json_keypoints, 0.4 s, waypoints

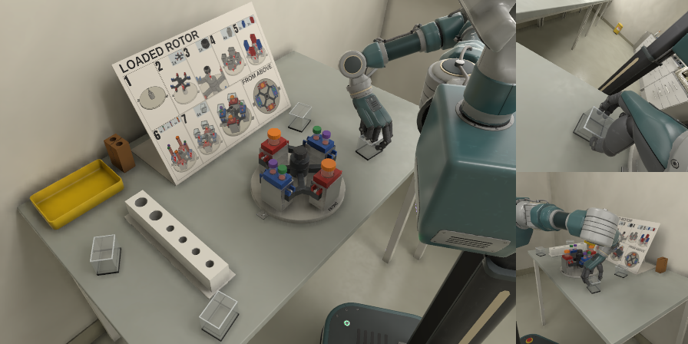R 156 -376 828, 0 0 -100, -77 64 0, 44, tips 15 16 124, 24 74 125, 6 74 126, -10 40 66, -21 39 60. Base. Camera 263 551 1583, 17 -69 -71, -97 -23 -1
{"arm": {"points": [156.2, -375.7, 948.1, 180.2, -395.9, 828.0, 131.2, -355.4, 828.2], "thumb": [14.8, 15.7, 124.5], "index": [24.1, 74.2, 125.4], "middle": [6.4, 74.3, 125.6], "ring": [-9.8, 40.1, 65.9], "little": [-21.5, 39.0, 59.8]}, "base": [0.0, 0.0, 0.000]}

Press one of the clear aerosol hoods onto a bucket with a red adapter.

{"arm": {"points": [157.2, -375.8, 966.8, 174.5, -390.4, 846.8, 139.0, -361.1, 846.9], "thumb": [16.9, 39.9, 119.4], "index": [22.5, 63.6, 123.4], "middle": [5.4, 64.5, 122.5], "ring": [-9.8, 40.1, 61.8], "little": [-20.5, 39.0, 56.8]}, "base": [0.0, -0.1, 0.000]}
